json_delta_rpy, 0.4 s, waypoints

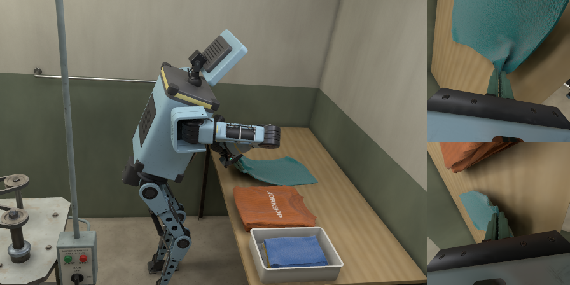R 347 -99 895, 67 1 -74, -74 0 -67, 3. L 369 100 894, 61 -3 -79, -78 -20 -59, 4. Base. Camera -276 -1764 1981, 23 85 -47, 97 -21 11

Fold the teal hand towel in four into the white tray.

{"right": {"position": {"x": -30.4, "y": 0.2, "z": -30.4}, "rotation": {"roll": -0.1, "pitch": 2.4, "yaw": -0.1}, "grip": 0.02}, "left": {"position": {"x": -29.0, "y": 0.7, "z": -30.9}, "rotation": {"roll": -0.2, "pitch": 3.7, "yaw": -0.2}, "grip": 0.00}, "base": {"forward": 0.2, "left": 0.1, "turn_left": 0.0}}
